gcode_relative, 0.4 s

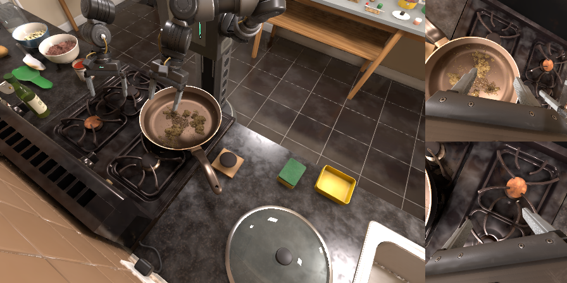R 640 -8 93, 35 18 -92, 59 -80 7, 110. L 607 250 174, 45 -5 -89, 12 -99 11, 80. Camera 963 651 743, -46 -26 -85, -53 84 3

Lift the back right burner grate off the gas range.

T1 G91 G1 X34.1 Y19.7 Z-15.7 A4.1 B-1.1 C-3.1 S110.0
T2 G91 G1 X5.5 Y-2.5 Z3.7 A5.5 B-5.0 C-11.4 S80.0
